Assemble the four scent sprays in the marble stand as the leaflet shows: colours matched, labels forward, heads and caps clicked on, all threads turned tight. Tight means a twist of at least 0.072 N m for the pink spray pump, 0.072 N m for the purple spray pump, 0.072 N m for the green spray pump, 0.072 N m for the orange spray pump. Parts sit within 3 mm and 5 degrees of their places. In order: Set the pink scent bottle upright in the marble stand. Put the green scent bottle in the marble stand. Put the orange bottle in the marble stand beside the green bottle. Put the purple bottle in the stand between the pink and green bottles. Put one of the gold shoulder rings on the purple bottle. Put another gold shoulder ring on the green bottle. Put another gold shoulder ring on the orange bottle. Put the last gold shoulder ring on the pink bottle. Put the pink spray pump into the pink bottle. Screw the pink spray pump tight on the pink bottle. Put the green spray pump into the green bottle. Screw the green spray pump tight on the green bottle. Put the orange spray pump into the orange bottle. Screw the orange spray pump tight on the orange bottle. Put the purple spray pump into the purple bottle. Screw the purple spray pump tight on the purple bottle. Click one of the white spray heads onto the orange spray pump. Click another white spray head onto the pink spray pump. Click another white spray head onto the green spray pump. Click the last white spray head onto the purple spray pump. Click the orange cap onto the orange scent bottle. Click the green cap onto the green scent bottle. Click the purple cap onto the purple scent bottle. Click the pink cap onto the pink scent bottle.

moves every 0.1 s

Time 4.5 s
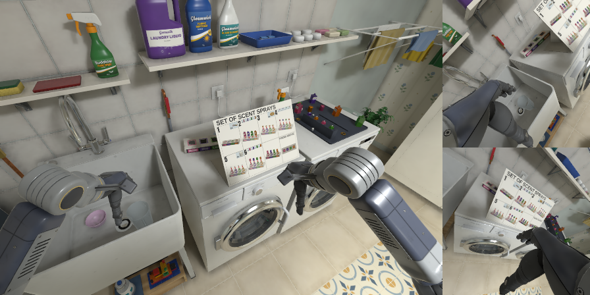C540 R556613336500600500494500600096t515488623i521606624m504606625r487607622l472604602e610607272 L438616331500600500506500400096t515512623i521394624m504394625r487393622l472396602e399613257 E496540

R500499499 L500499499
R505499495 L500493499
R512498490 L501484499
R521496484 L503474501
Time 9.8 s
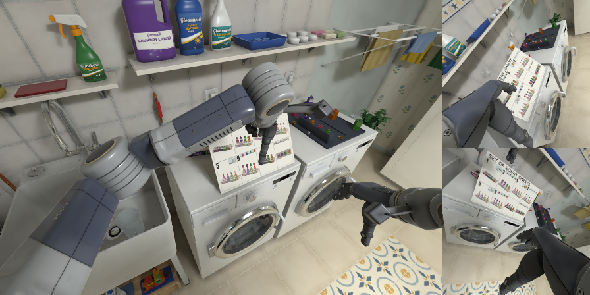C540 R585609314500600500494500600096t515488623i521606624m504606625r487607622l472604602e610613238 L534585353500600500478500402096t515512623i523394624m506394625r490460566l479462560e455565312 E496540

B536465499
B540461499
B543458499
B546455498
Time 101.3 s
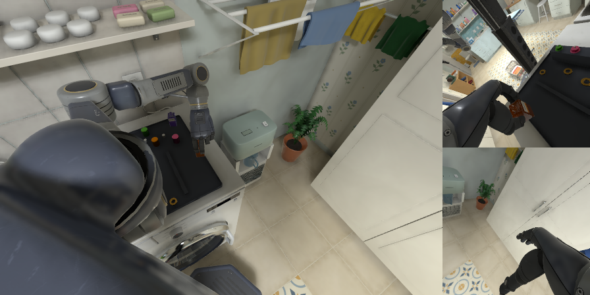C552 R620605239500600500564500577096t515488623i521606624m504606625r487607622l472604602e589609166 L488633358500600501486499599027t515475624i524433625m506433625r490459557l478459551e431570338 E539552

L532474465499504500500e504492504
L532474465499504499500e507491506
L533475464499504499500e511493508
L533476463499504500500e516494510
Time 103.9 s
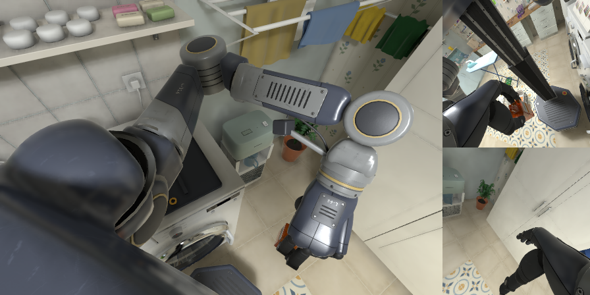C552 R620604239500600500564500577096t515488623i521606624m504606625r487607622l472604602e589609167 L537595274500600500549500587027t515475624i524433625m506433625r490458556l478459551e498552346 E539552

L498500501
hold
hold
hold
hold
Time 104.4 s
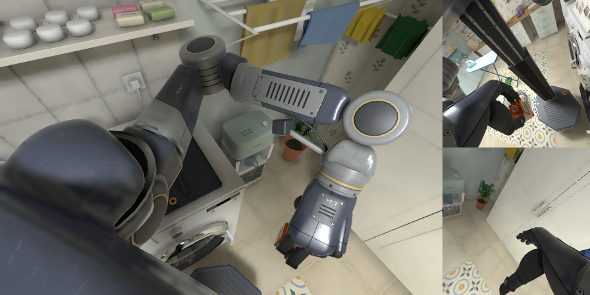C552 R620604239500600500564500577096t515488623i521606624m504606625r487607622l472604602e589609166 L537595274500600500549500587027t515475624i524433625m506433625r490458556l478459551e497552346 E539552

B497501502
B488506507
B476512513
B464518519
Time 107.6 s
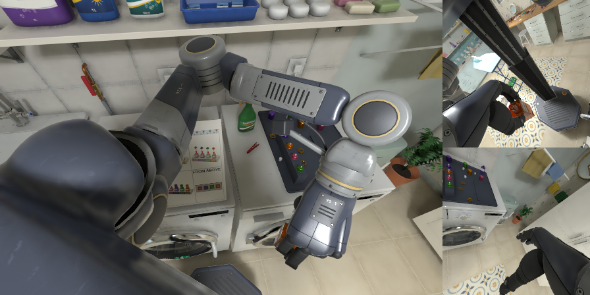C552 R620604239500600500564500577096t515488623i521606624m504606625r487607622l472604602e589609167 L537595274500600500549500587026t516474624i524433625m506433625r490457556l478459551e498552346 E539552

hold
R500500500 L500500501
L500503508500497500500
L500506518500494500500
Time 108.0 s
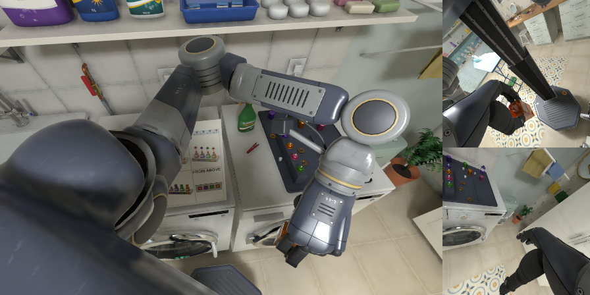C552 R620605239500600500564500577096t515488623i521606624m504606625r487607622l472604602e588609167 L537596276500600500547500588026t516474624i524433625m506433625r490457556l478459551e496553347 E539552

L501510528500492500500
L502513536500490500500e473506507
L503516542500487500500e469508507
L504518547501485499500e469508505
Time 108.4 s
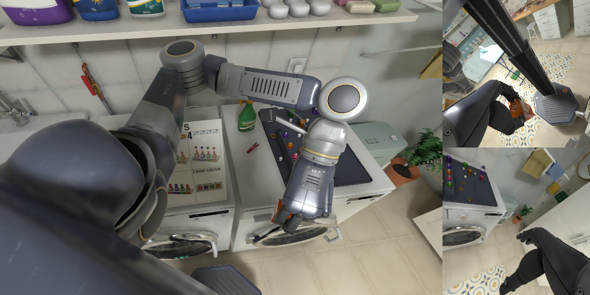C552 R620604239500600500564500577096t515488623i521606624m504606625r487607622l472604602e589608166 L539601291499600499533501594026t516474624i524433625m506433625r490457556l478459551e485556350 E539552

L502519550501485499500e469508504
L500519550500485500500e471510502
L499518549500484500500e475512500
Re500499501 L498519550501483500500t501476493i498513496e477509499
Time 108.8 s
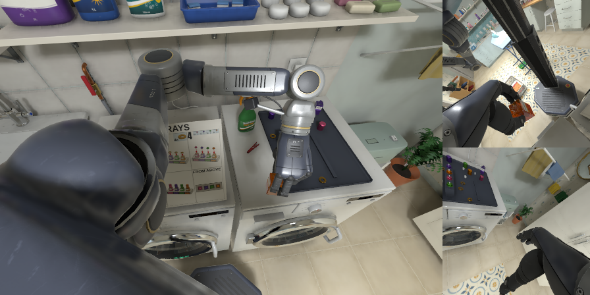C552 R620605239500600500564500577096t515488623i521606624m504606625r487607622l472604602e588609166 L540610313500600499510501600026t516474624i524433625m506433625r490457556l478459551e472562351 E539552

L495519550501483500500e479506499
L493519549501483500500e480509498
L491517548501483500500e481510497
L489518548501482500500e483507497
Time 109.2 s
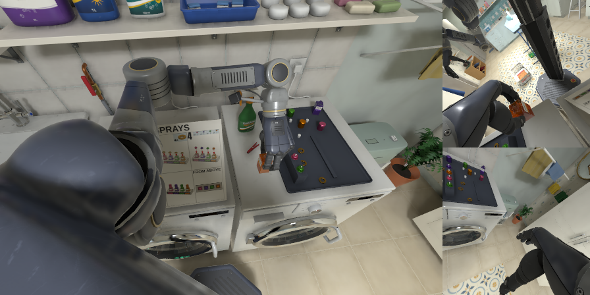C552 R620604239500600500564500577096t515488623i521606624m504606625r487607622l472604602e589609166 L538619335500600500483500599027t515475624i523433625m506433625r490457556l478459551e462565350 E539552

L485518547500482500500e482507496
L482517545500482500500e484509496
L478517542501482500500e482508495
L474515540501482500500e480506494
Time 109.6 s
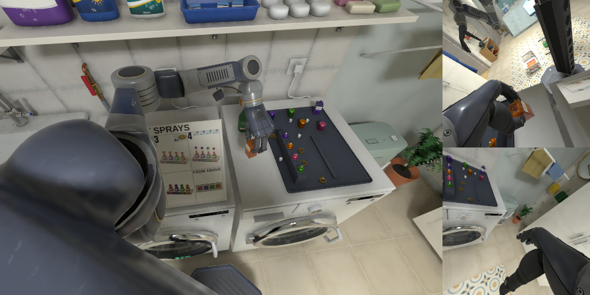C552 R620604238500600500564500577096t515488623i521606624m504606625r487607622l472604602e589609166 L531627355500600499457501590027t515475624i523433625m506433625r490457556l478459551e455569348 E539552

L468513537501482500500e478505493
L463512534501482500500e474506490
L458511529501482500500e471505488
L454509524500483500500e470504486
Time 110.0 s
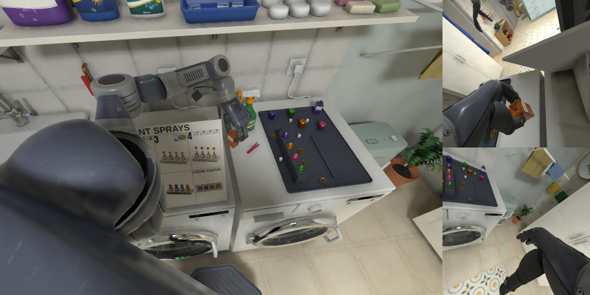C552 R620604238500600500564500577096t515488623i521606624m504606625r487607622l472604602e589609166 L515633370500600500434500575027t515475624i523433625m506433625r490457556l478459551e443571344 E539552

L450507518500484500500e468504483
L448505513500485500500e468503481
L447503508501487500500e468501479
L447501505501488500500e469500477
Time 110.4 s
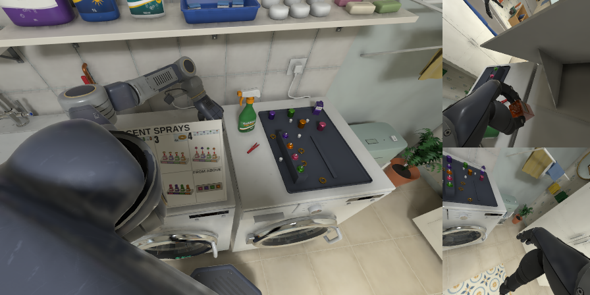C552 R620604238500600500564500577096t515488623i521606624m504606625r487607622l472604602e589609166 L493636377500600500418500558027t515475624i523433625m506433625r490457556l478459551e429573335 E539552

L447501504500488501500e473501477
L446501504500488501500e477500479
L446502504500488500500e479500479
L446503504500488500500e482499480
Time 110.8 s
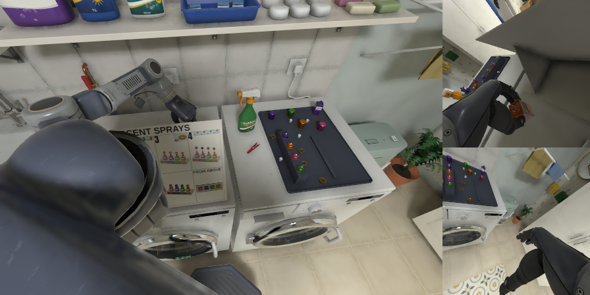C552 R620604239500600500564500577096t515488623i521606624m504606625r487607622l472604602e589609166 L469637380500600500409500542027t515475624i523433625m506433625r490457556l478459551e418573326 E539552

L447503503500488500500e485500482
L447503503500488501500e489502486
L450505503500489501500e492502489
L455506503500490500500e495501493
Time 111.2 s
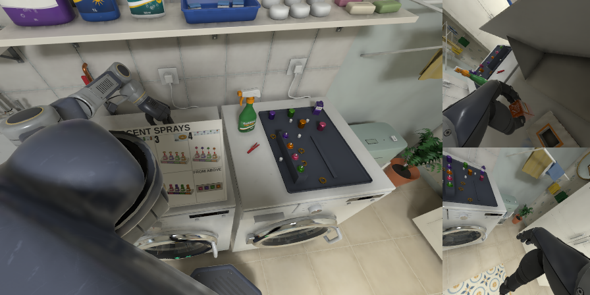C552 R620604239500600500564500577096t515488623i521606624m504606625r487607622l472604602e590609166 L446639382500600500403500525027t515475624i523433625m506433625r490457556l478459551e413573319 E539552

L464506502500492500500
L474506501500494501500
L484506500
L492505499500498500500
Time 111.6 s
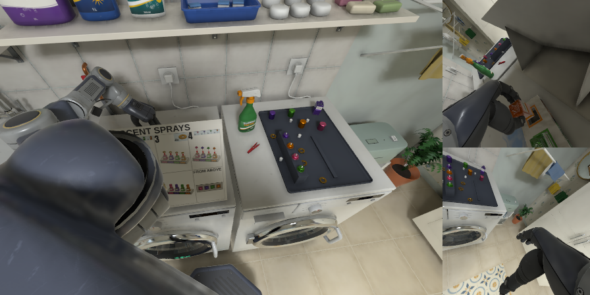C552 R620604239500600500564500577096t515488623i521606624m504606625r487607622l472604602e590608166 L434642383500600500401500515027t515475624i523433625m506433625r490457556l478459551e412574318 E539552

L498502499
hold
hold
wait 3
L501498498
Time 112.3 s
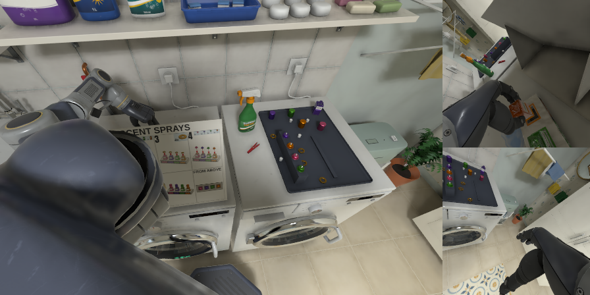C552 R620604239500600500564500577096t515488623i521606624m504606625r487607622l472604602e590608166 L433643383500600499401500514027t515475624i523433625m506433625r490457556l478459551e412575318 E539552

hold
hold
hold
Le500495502
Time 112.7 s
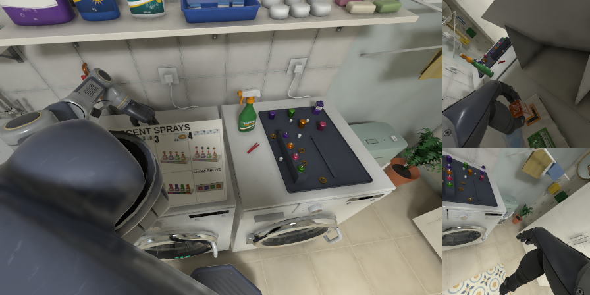C552 R620604239500600500564500577096t515488623i521606624m504606625r487607622l472604602e590608166 L434643383500600499401500514027t515475624i523433625m506433625r490457556l478459551e412575318 E539552

Le499488503
Le499484504
Le500483505
Le501483505
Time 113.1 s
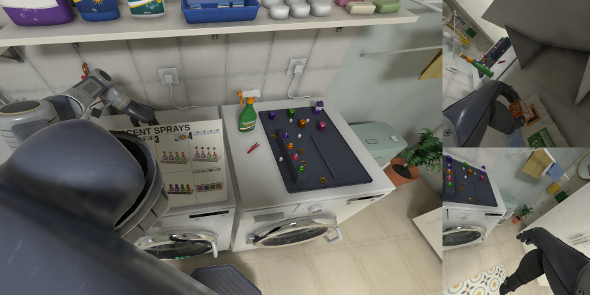C552 R620604239500600500564500577096t515488623i521606624m504606625r487607622l472604602e590609166 L434643383500600499401500514027t515475624i523433625m506433625r490457556l478459551e412569319 E539552

Le501487504
hold
hold
hold
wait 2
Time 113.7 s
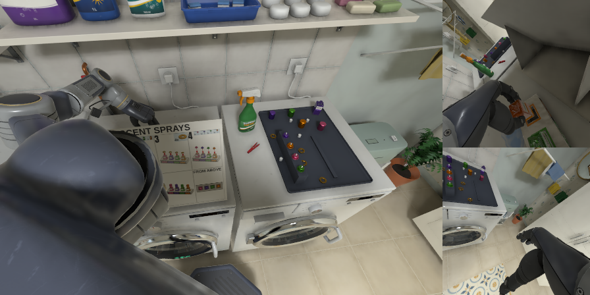C552 R620604239500600500564500577096t515488623i521606624m504606625r487607622l472604602e590608166 L434642383500600500401500514027t515475624i523433625m506433625r490457556l478459551e412565320 E539552

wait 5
L499501498
L498503498
L498504498
L499505498
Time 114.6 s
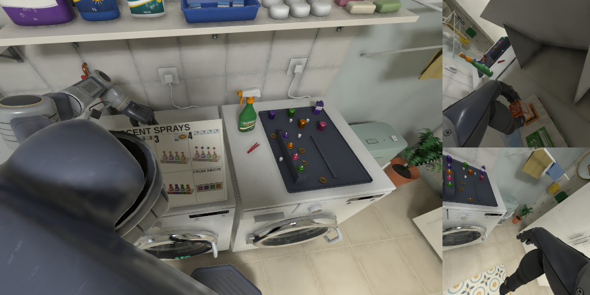C552 R620604239500600500564500577096t515488623i521606624m504606625r487607622l472604602e590608166 L433644383500600499401500514027t515475624i523433625m506433625r490457556l478459551e412567320 E539552

L499505499
L500504499501501500500
L500504498
L500504498
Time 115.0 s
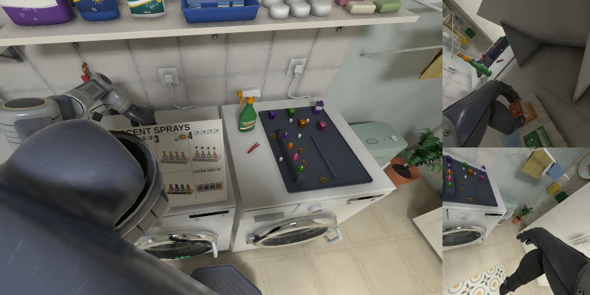C552 R620604239500600500564500577096t515488623i521606624m504606625r487607622l472604602e590608166 L433647383500600500401500515027t515475624i523433625m506433625r490457556l478459551e413568320 E539552

L500504499
L500504499e502500502
L500505499e502500502
L500504499
